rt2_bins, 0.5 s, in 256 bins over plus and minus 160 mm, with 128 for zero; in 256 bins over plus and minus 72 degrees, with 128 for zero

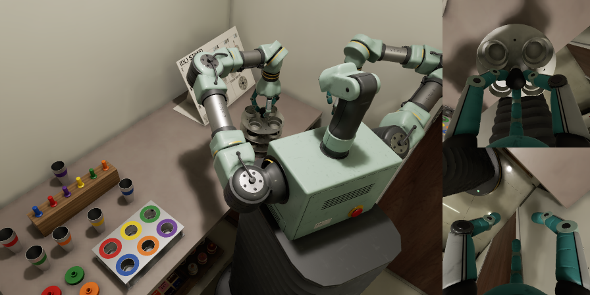R 345 -329 216, 0 0 -100, 58 -81 0, 61, tips 0 -39 147, 33 19 147, -33 19 147. L 456 -80 179, 0 0 -100, 20 -98 0, 28, tips 0 21 146, 19 -13 146, -19 -10 146. Base. Camera -360 479 969, 63 -30 -72, -39 -92 4

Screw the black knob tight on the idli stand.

0 128 128 128 128 128 128 144 128 128 128 128 128 128 128 128 128 128 128 128 128 128 44 232 128 128 128 128 128 128 129 127 128 128 128 128
